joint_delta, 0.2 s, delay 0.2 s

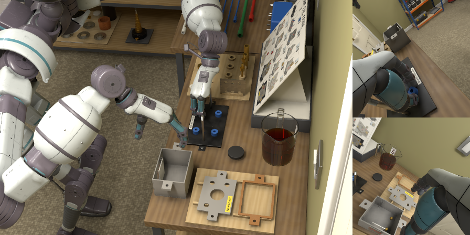R joints 77 75 -20 131 -108 92 -135, 586 -362 1097, 0 0 -100, 100 0 0, 115, tips 21 -9 153, 30 126 155, 6 128 154. L joints 122 40 -101 107 110 -49 -38, 640 -6 881, -1 0 -100, 8 100 0, 15, tips 23 -41 153, 34 -76 155, 8 -75 154. Torso joints 380. Base. Camera 934 -1412 2238, -19 69 -70, 98 20 -7

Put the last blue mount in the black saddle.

R459462450527407477547503t500497499i500502499m500499500 L502501502502501498502507t500505500i500496499m500495500 B500500500
